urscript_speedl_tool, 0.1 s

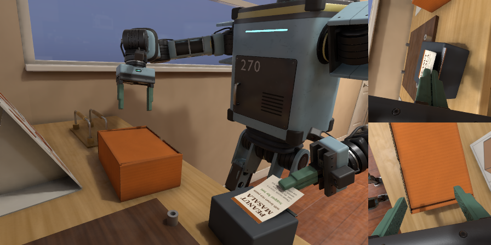R -139 171 695, 7 93 -35, -86 -12 -49, 80. L 222 242 401, -90 40 -19, 36 91 20, 0. Base. Camera 346, 2 29 96, 100 -7 0

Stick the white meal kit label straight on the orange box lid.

speedl(in_tool([0.000, 0.000, 0.000, 0.00, 0.00, 0.00]), a=5) # right
rq_move(70) # right
speedl(in_tool([0.016, -0.106, -0.083, 0.00, 0.00, 0.00]), a=5) # left
rq_move(255) # left
set_base([0.000, 0.000, 0.00])
